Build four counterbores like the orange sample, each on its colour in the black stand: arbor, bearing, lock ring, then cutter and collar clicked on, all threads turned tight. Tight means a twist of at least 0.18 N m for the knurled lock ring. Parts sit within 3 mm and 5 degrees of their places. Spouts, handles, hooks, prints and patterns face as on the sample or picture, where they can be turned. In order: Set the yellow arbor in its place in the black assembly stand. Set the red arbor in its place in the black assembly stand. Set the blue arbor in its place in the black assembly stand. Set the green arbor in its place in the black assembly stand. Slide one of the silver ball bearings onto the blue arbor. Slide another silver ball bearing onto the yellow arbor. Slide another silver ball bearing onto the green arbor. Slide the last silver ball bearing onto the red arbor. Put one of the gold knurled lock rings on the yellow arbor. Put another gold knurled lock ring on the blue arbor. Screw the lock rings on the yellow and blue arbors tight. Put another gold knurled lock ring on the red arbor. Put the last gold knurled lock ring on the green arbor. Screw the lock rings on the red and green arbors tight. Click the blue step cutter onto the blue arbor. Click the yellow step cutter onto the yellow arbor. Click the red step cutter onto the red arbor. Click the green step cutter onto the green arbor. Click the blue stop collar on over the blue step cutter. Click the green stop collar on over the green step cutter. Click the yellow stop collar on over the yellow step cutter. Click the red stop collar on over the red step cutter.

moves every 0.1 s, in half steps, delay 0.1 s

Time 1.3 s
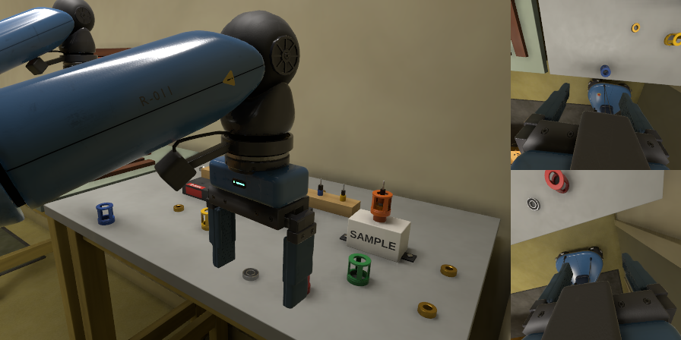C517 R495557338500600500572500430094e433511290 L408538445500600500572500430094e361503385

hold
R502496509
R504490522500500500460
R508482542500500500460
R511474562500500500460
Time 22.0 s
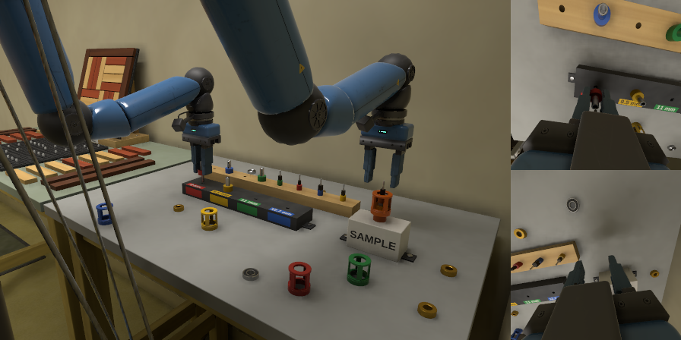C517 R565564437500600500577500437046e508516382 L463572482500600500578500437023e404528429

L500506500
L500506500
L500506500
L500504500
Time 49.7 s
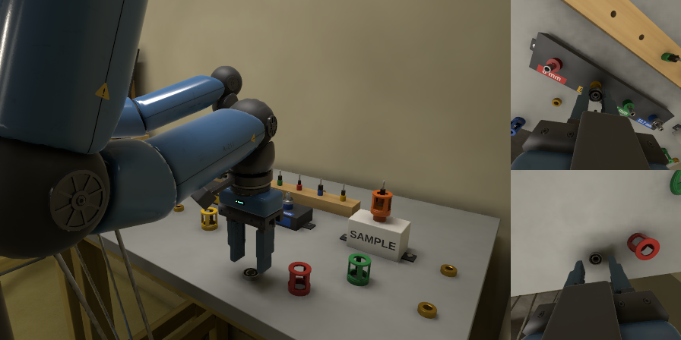C517 R494580384500600500578500437045e455521314 L480571467500600500595500470026e412527429

R500498500
hold
hold
hold
R501500502
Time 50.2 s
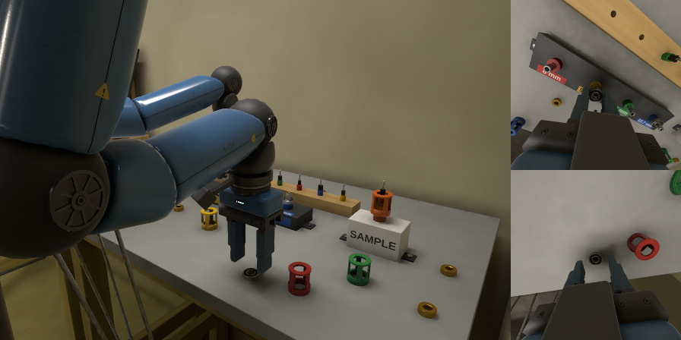C517 R494580384500600500578500437045e455521314 L480571467500600500595500470026e412527429

hold
hold
hold
R498510499 L500510500
R498520499 L500520500
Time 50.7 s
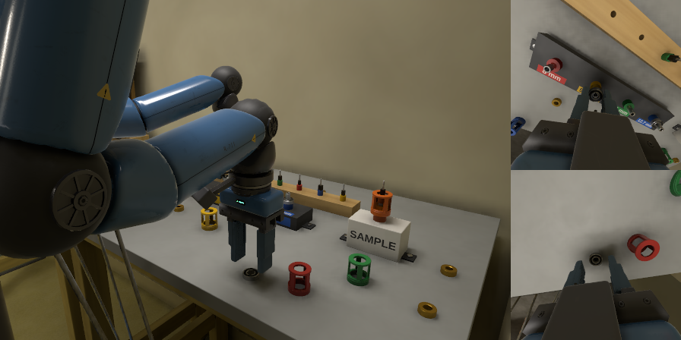C517 R494580384500600500578500437045e455521314 L480571467500600500595500470026e412527429

R500522500 L498518499
R500518500 L500512500
R500512500 L500508500
R500506500 L500504500
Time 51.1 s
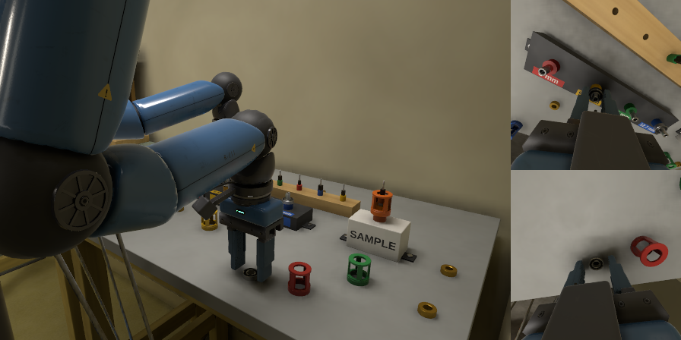C517 R494585384500600500578500437045e455521314 L480574467500600500595500470026e411527429

R500502500 L498502499
hold
R500500500500500500460 L500502500500500500520
R500500500500500500460
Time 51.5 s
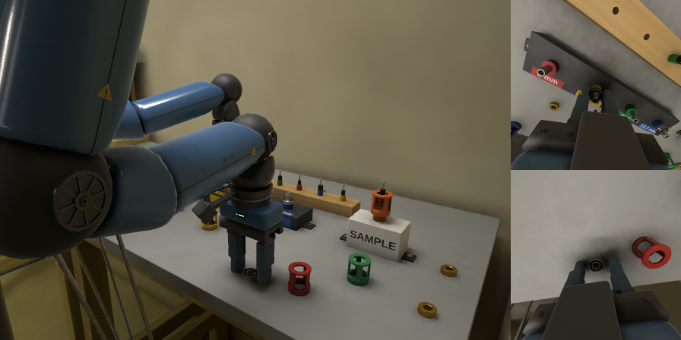C517 R494586384500600500578500437045e455521314 L480575467500600500595500470026e411527429

R500500500500500500460
R500500500499500502460
R500500500500500500471
hold
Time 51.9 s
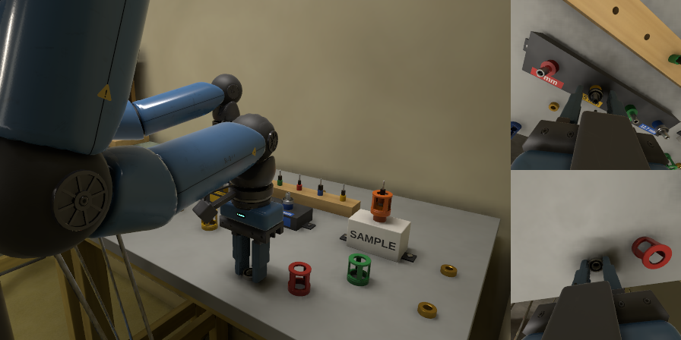C517 R494586384500600500578500437026e455521315 L480575467500600500595500470046e411527429

L500496500
L500484500
R500498500 L500472506502502499500
R500484506 L507476527505504497500
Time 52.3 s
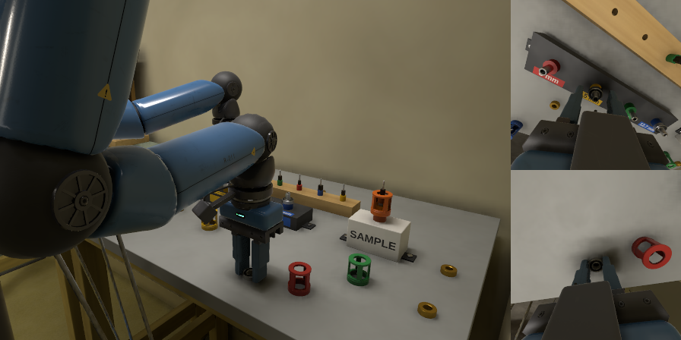C517 R494586384500600500578500437026e455521314 L480574467500600500595500470046e411527429

R499470516 L516488553506508495500
R502470542 L523498578508512494500
R506474573 L525504593511514493500
R508474594 L528506602513516491500
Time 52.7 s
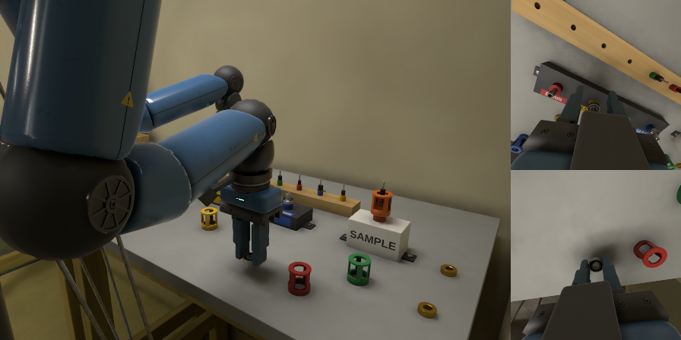C517 R494580391501600501578500437026e458523317 L484571481504600505593498463046e415525433

R507474602 L529506605515516492500
R506474606499500502500 L528506604515516492500
R506472606 L528504602515518492500
R504472606 L528504602515518492500
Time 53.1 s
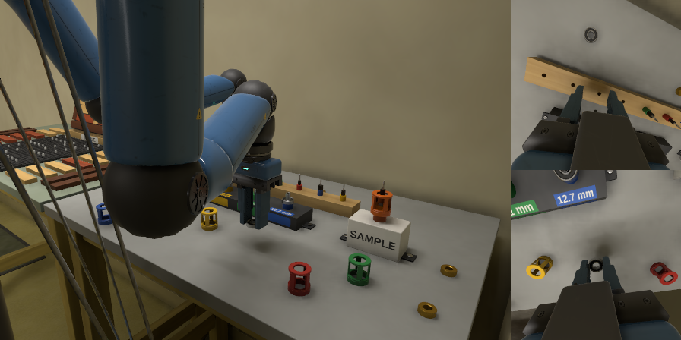C517 R496575414500600500578500437026e470529336 L490572504511598514587497451046e422521443

R504474606 L527506600515516492500
R507474604 L524514587515514492500
R507474602 L521520569514512494500
R506478593 L513524541512510495500
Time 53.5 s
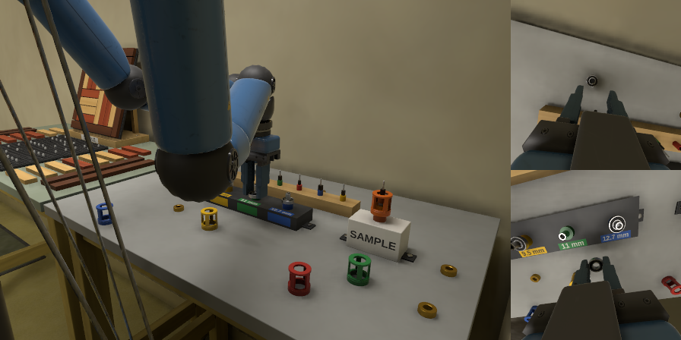C517 R496570435500600499578500437026e477529360 L495574523518596522581498442046e428514454

R504486576 L506524516507508496500
R502500549 L501516502504504499500
R501510525
R501508511
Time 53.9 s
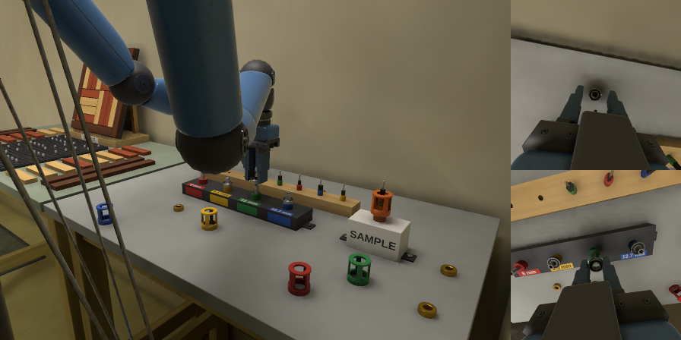C517 R497568452500600499578500437026e480526376 L497579529521594527578500437046e429511456

hold
hold
hold
R500504500 L500510500
R500506500500502500500 L499520502
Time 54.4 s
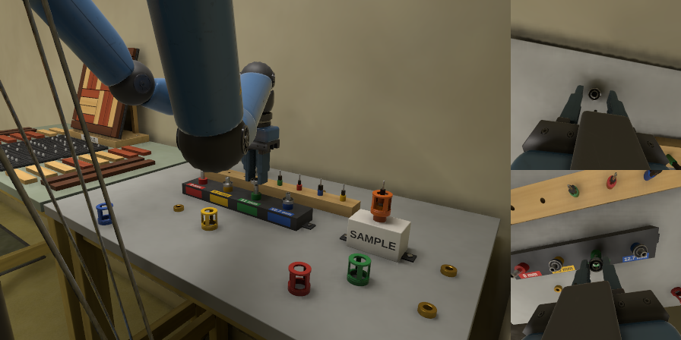C517 R498568453500600500578500437026e481525377 L497579528521594527578500437046e429511456

R499506498500516500500 L499522502
R499508498500530500500 L502518501
R500508500500534500500 L500512500
R500506500500532500500 L498506499
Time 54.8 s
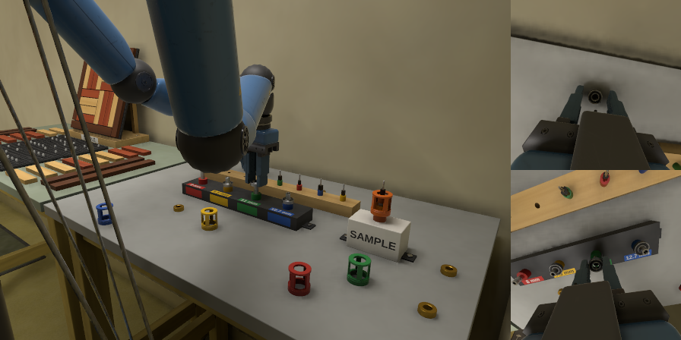C517 R498570453500600500570500428026e480525376 L497584529521594527578500437046e430510457

R500502500500520500500 L500502500
R500500500500508500500
L501500498
L499500498500500500460
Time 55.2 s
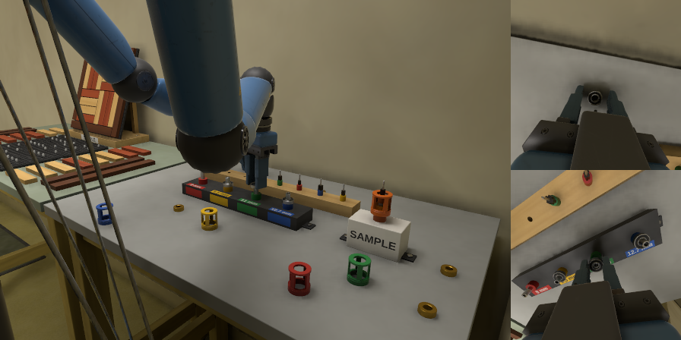C517 R498571453500600500557500418026e480525376 L497585529521594527578500437046e430510458

L500500500500500500460
L500500500500500500460
L500498500500500500460
L498498499500500500471
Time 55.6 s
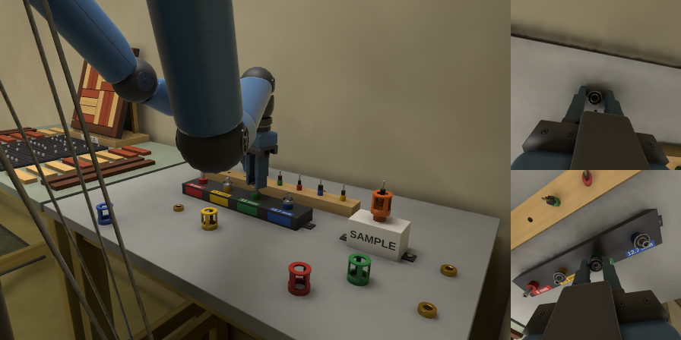C517 R498571453500600500557500418026e480525376 L497585529521594527578500437029e430510458

hold
L500498500
L501484498
L497468495
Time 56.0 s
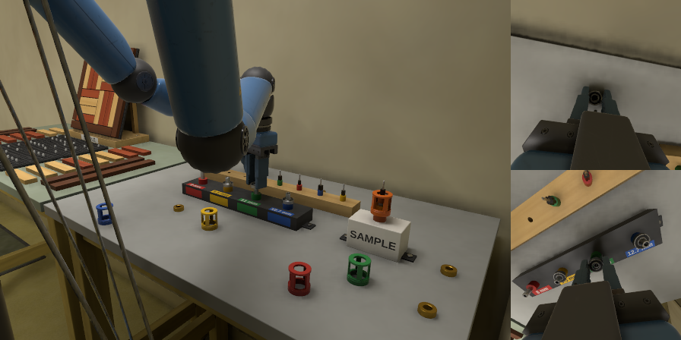C517 R498571453500600500557500418026e480525376 L497585529521594527578500437026e430510458

L487456481500502500500
L473450463500504500500
L459458442500506500500
L448470428500506500500
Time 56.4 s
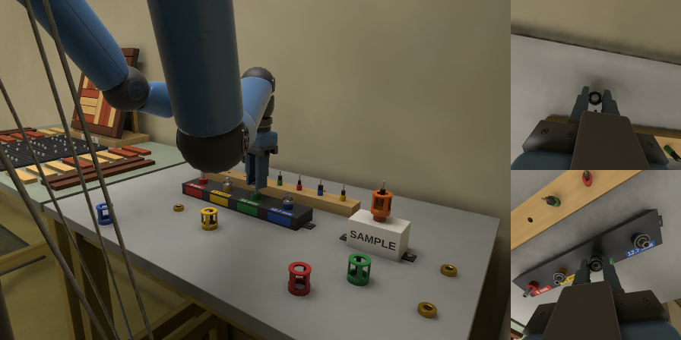C517 R498571453500600500557500418026e480525377 L494576525522594527577500436026e425516452

L444478423498506499500
L444482423498508499500
L444482423500508500500
L442482420499508502500
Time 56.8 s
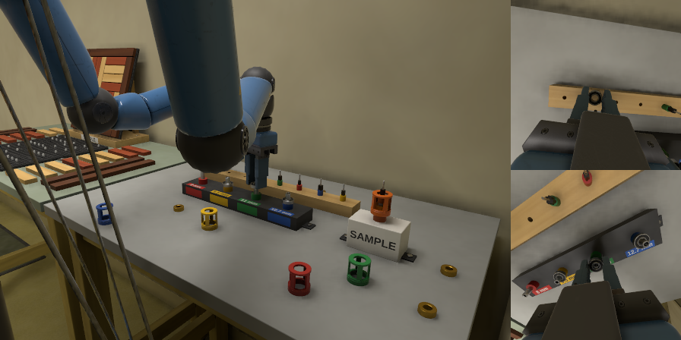C517 R498571453500600500557500418026e480525377 L482570508524594525573500432026e412525438

L444484421499508502500
L446484423500506500500
L451488433500506500500
L461494447
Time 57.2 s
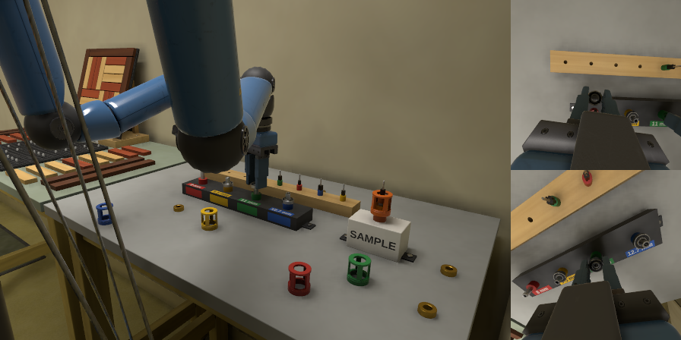C517 R498571453500600500557500418026e480525377 L470566491525594524569500428026e398529424

L477506466498504499500
R500500500 L486516483
L495512494
hold
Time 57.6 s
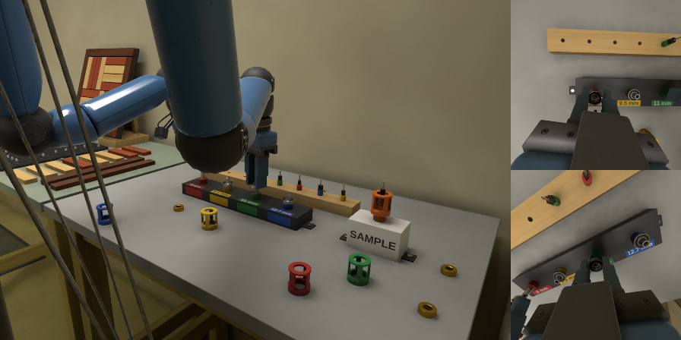C517 R498571453500600500557500418026e480525376 L464567483526594523567500426026e391530417

hold
hold
hold
hold
R500510500 L500502500
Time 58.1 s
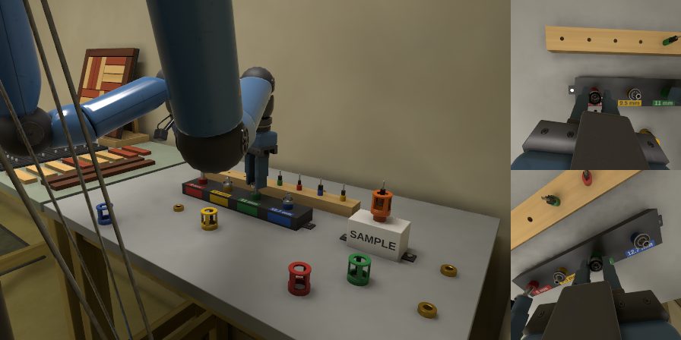C517 R498571453500600500557500418026e480525376 L464567482526594523567500426026e391530417

R500520500 L500504500500504500500
R501518498 L500506500500516500500
R500512500 L501508498500528500500
R500506500 L501508498500536500500
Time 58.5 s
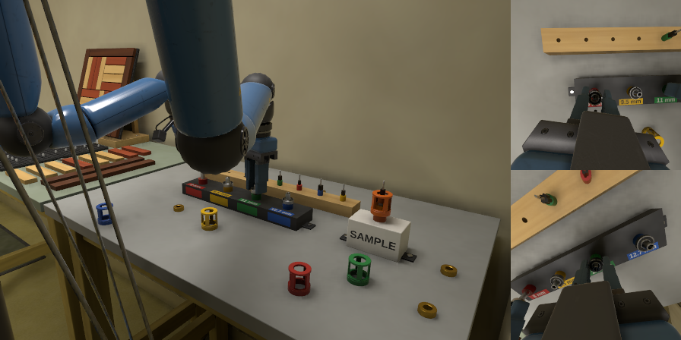C517 R498574453500600500557500418026e480526376 L464568482528594521561500420026e390530417

R500504500500500500517 L501506498500534500500
L501502498500520500500
hold
L500500500
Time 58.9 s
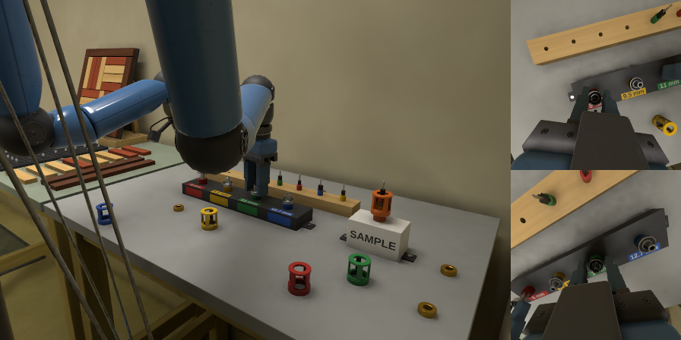C517 R498575453500600500557500418042e480526376 L464569482531594515544500410026e391530417

R500498500
R500484500
R505472504501498498500
R525476514504496495500
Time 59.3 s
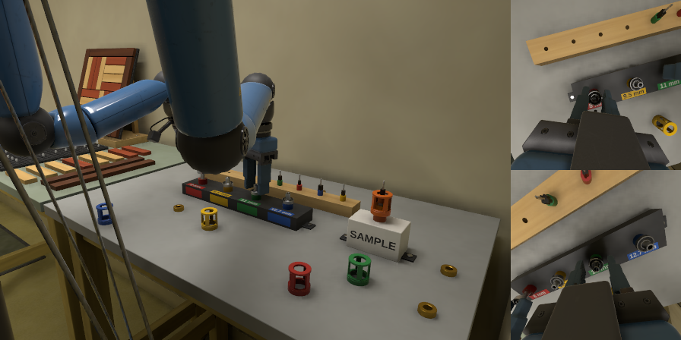C517 R498573453500600500557500418043e480526376 L464570482531594515544500410026e391530417

R548488527508492494500
R572498540511488491500
R585504550512488489500 L500500500
R592508554512486487500
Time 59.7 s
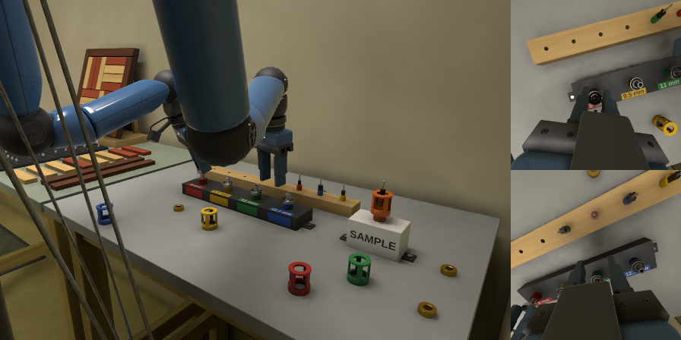C517 R510571460505600507563502422043e483524380 L464569482531594515544500410026e391530417

R594508555515484486500
R595508553515486486500
R591508552513486485500
R580512547511486484500
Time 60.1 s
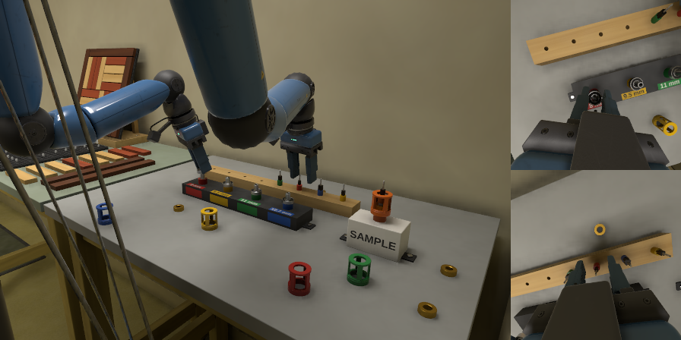C517 R531573473514598517571502430043e490519388 L464570482531594515544500410026e391530417

R564520538510488486500
R539526524509490490500
R517526511507494492500
R504516501504498495500
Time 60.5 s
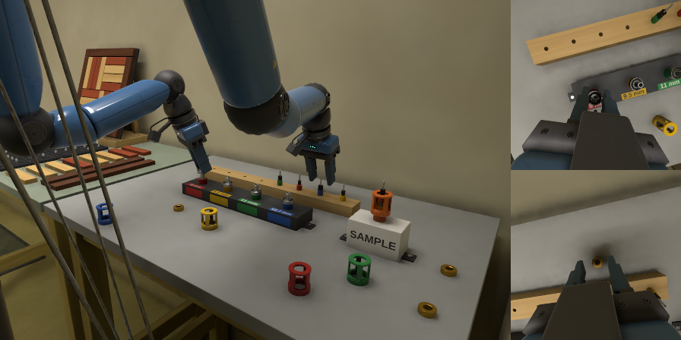C517 R543578480520595525577500436043e496515394 L464570482531594515544500410026e391530417

hold
R498500499
hold
hold
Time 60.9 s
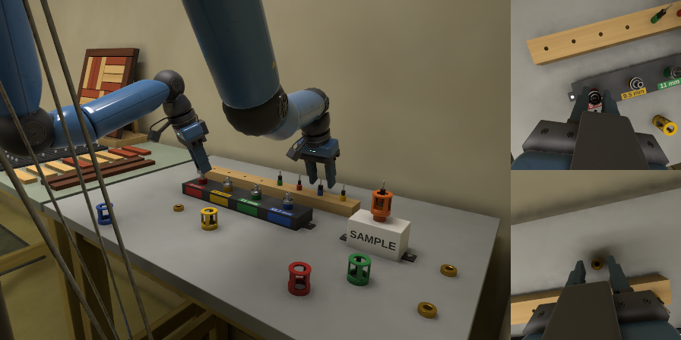C517 R543579480522594526577500437043e496516393 L464569482531594515544500410026e391530417

hold
R500510500 L500510500
R500520500 L500518500
R500520500 L498518499
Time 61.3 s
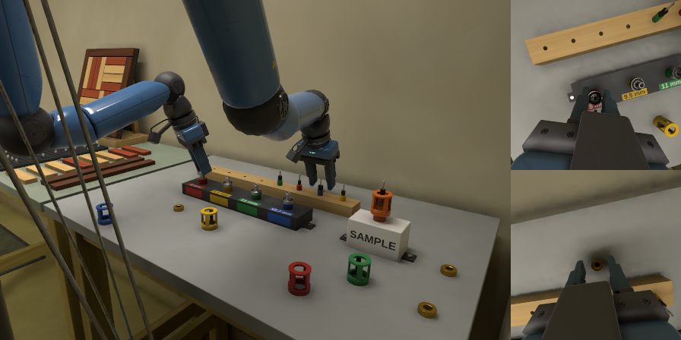C517 R543581480522594526577500437043e496515393 L464571482531594515544500410026e391530417

R500516500 L498512499
R500512500 L500508500
R500508500 L500506500
hold
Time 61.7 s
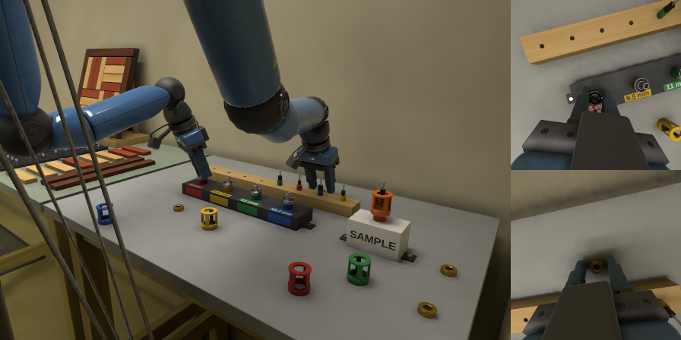C517 R543585480522594526577500437043e496515394 L464574482531594515544500410026e390530417

hold
R500500500500500500460 L500502500499500502516
R500500500500500500460
R500500500500500500460 L500502500500500500500
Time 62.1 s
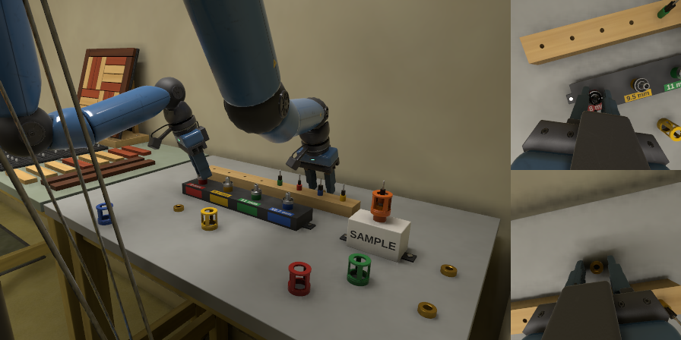C517 R543585480522594526577500437043e496515394 L464574482531594515544500410026e390530417

hold
R500498500500500500464 L500500500
hold
L500496500
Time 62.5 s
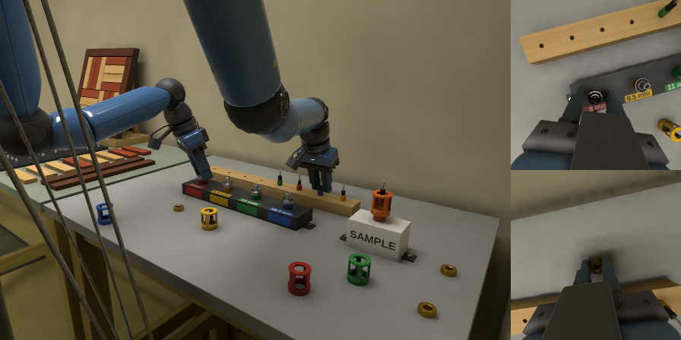C517 R543585480522594526577500437024e496515394 L464574482531594515544500410042e390530417

L500484500
R498498499 L499470502499500502500
R498484499500498500500 L503462511496498507500
R496466499500496500500 L509462526492496512500
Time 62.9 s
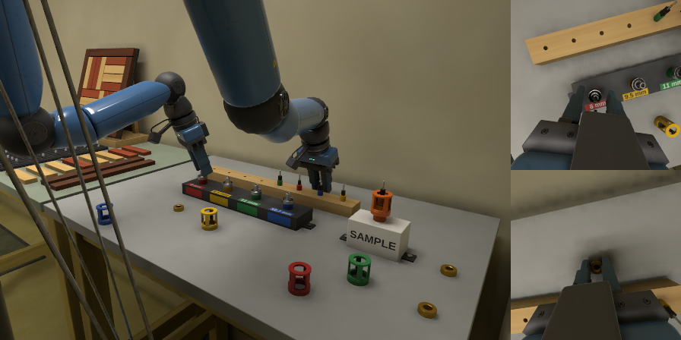C517 R543584480522594526578500437024e496515394 L464570483529594514544500410042e391530418

R488446499500492500500 L515478548490496520500
R474432496498486501500 L521496564487494523500
R452432492498482501500 L521508564487492523500
R431440488498480501500 L517514555489494524500
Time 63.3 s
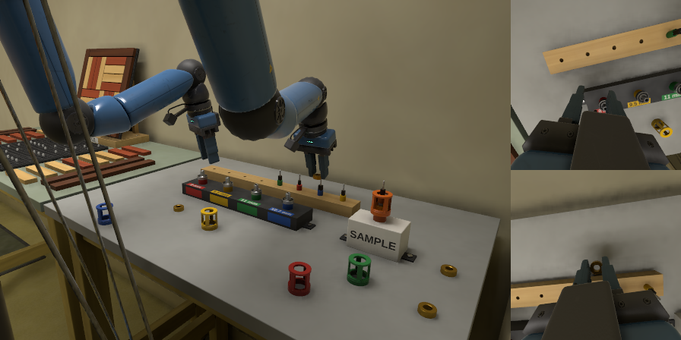C517 R539571479519594528582500443024e494517391 L468566494515599507548499412042e404528431

R413452485500478500500 L508516536490496520500
R403464484500476500500 L503516518494496515500
R399476483498474501500 L500510506497496510500
R397486482499474502500
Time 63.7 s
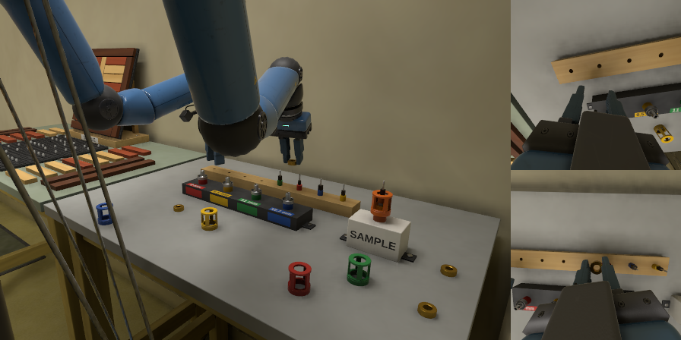C517 R520562476514594530591499458024e487522385 L470570501500600500551500414042e415523443

R397492482499474502500
R397494482500474500500
R397494482500476500500
R403500482502478501500
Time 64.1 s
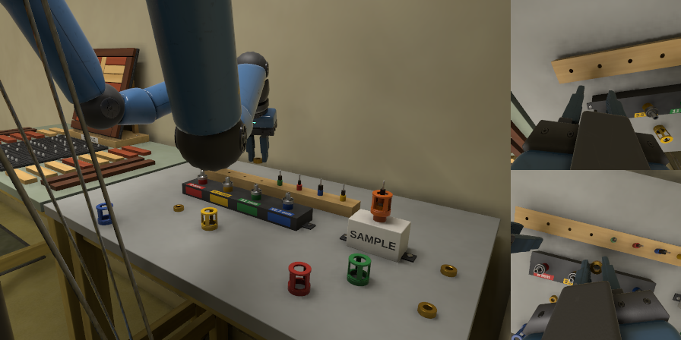C517 R497560472508594532597499477024e480525378 L470570501500600500552500414042e415522443

R421516485501478502500
R440530491501482502500
R466534496502486501500
R488530497500490500500
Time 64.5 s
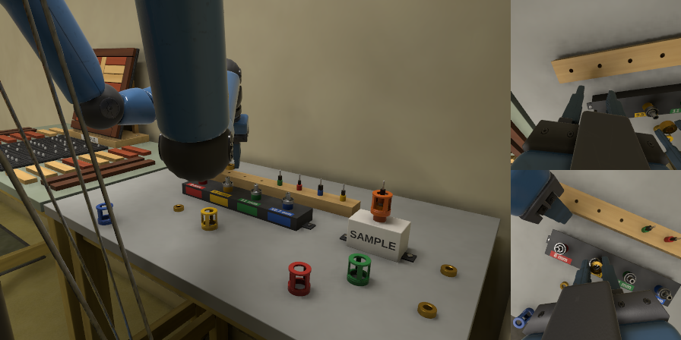C517 R482563469503594534600500490024e476527372 L469570501500600500552500414042e415522443

R498516499500496500500
hold
R500500500
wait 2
R500502500
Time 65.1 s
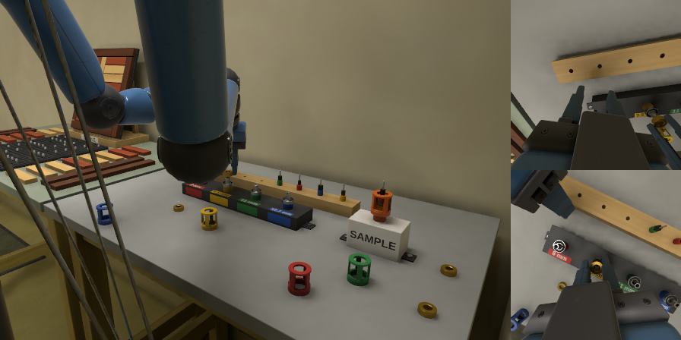C517 R480567469502594534600500495024e475527371 L470570501500600500552500414042e415522443

R500504500500502500500
R501506498500514500500
R501508498500530500500
R502506501500536500500
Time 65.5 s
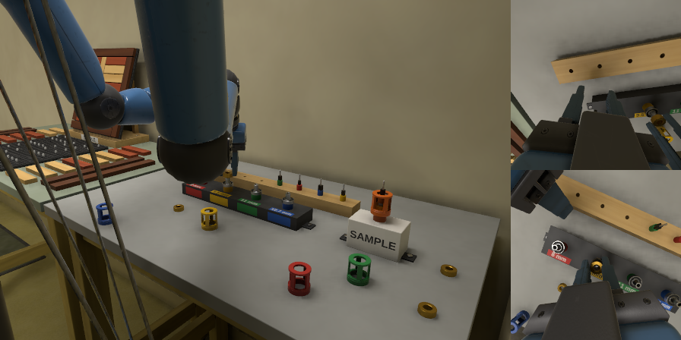C517 R480568469502594534600500493024e475527370 L470570501500600500552500414042e415522443

R502504501500532500500
R500504500500520500500
hold
hold
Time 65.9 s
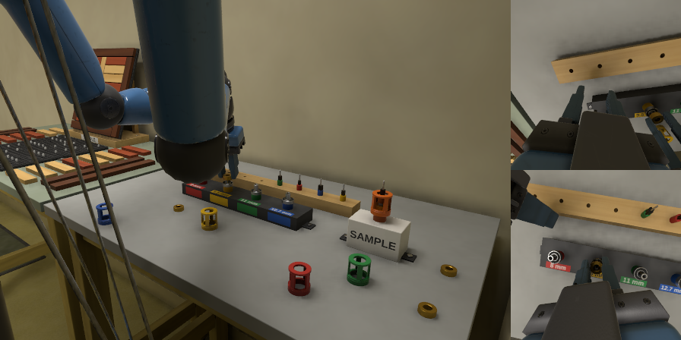C517 R481569469510594532595500469024e474527371 L470570501500600500552500414042e415522443

hold
R501502498
R501506498
R500506500
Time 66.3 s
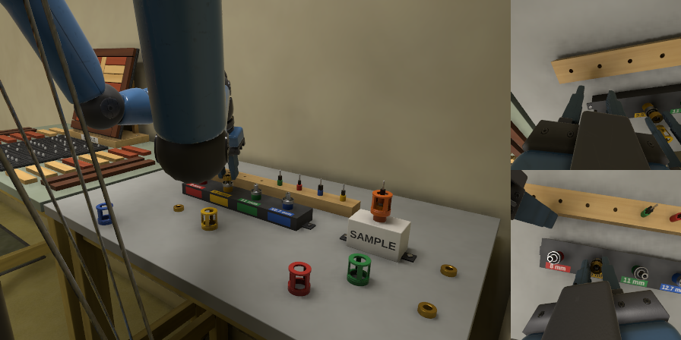C517 R481570469511594532595500468024e474527371 L470570501500600500552500414042e415522443

R500504500500500500519
R500502500
hold
hold
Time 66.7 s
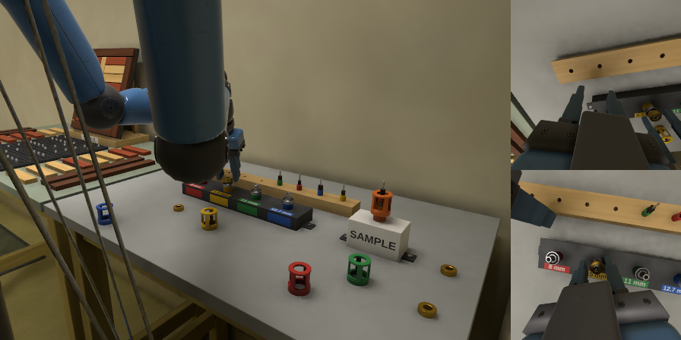C517 R481571469511594532595500468033e474527371 L470570501500600500552500414042e415522443

R500498500
R501488498
R502476494496500501500
R508472481479500506500
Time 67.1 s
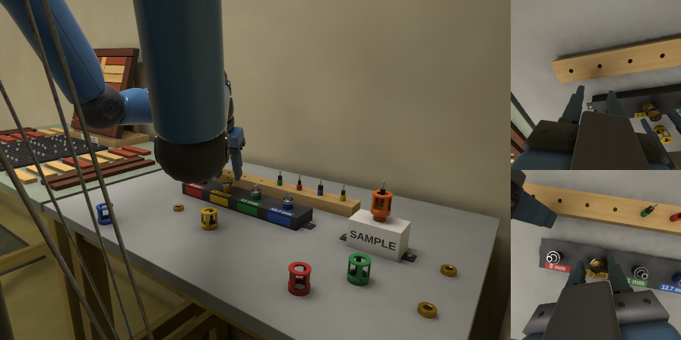C517 R481569468511594532595500468043e474527371 L470570501500600500552500414042e415522443

R512474468465500513500
R512482466458502515500
R509490471461502513500
R505494483477500508500
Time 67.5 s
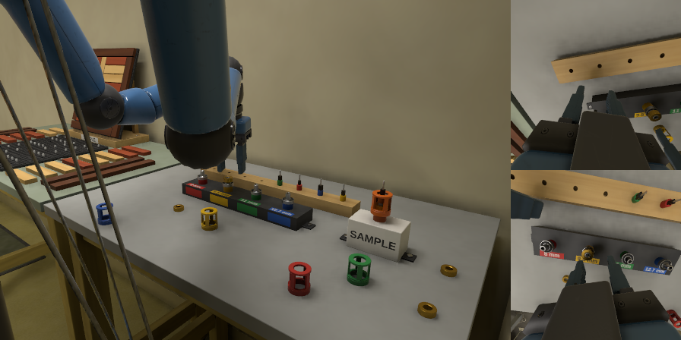C517 R483564462502600507594500467043e476525379 L470570501500600500552500414042e415522443

hold
R499498498498500501500
hold
hold
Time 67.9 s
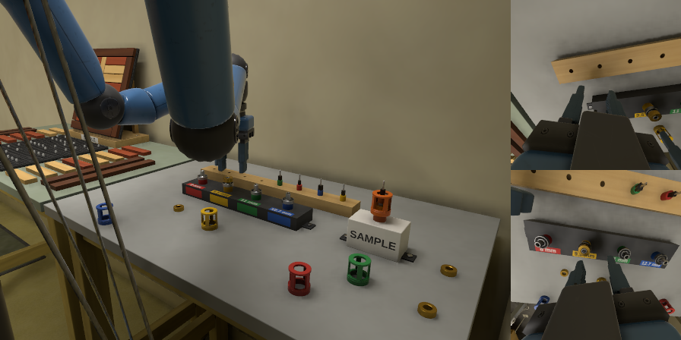C517 R483564461500600500595500467043e477523383 L470570501500600500552500414042e415522443

hold
hold
R500502500
L500500500
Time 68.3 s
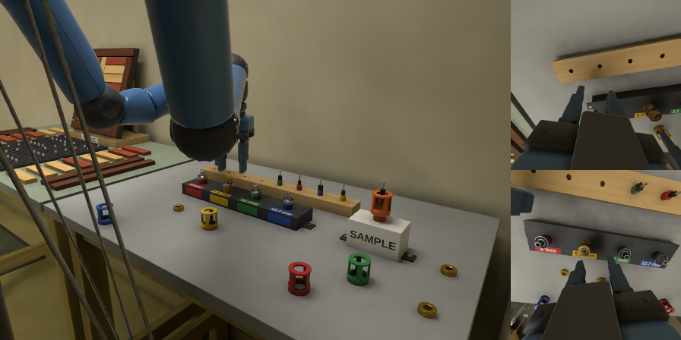C517 R483564461500600500594500467043e477523383 L470570501500600500552500414042e415522443

hold
hold
L500498500
R500490500e500490500 L500490500e500490500
R500472500e500474500 L500474500e500472500
